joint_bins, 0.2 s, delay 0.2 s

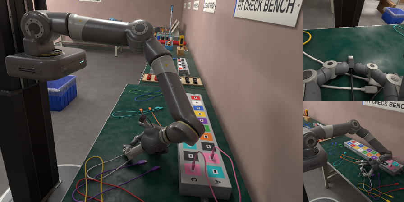R joints -12 87 -45 70 -93 -125 101, 459 -81 763, -78 27 -56, 22 96 15, 9, tips 0 -22 158, 30 114 166, 0 11 160, -30 118 163. Torso joints 786. Base. Camera 689 -799 1280, -20 90 -39, 97 24 6

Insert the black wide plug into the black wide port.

128 127 128 129 128 127 128 0 128 130 127 128 125 130 128 126 127 128 127 129 128 128 128 128
